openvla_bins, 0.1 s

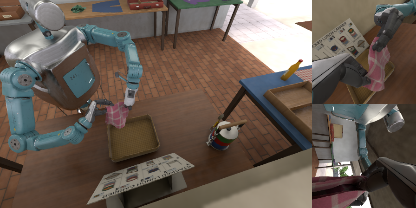R -241 7 746, 83 -17 54, -15 -99 -9, 0, tips 16 36 125, 21 50 125, 8 48 126. L -167 10 809, -26 41 88, -4 -91 41, 0, tips 15 -35 126, 21 -49 125, 3 -50 127. Base. Camera 1664, 1 -62 -79

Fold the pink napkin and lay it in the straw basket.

129 129 128 135 125 139 0 128 128 128 128 128 128 128 128 128 131 128 125 122 130 119 0 128 128 128 128 128 128 128 128 128 128 128 128
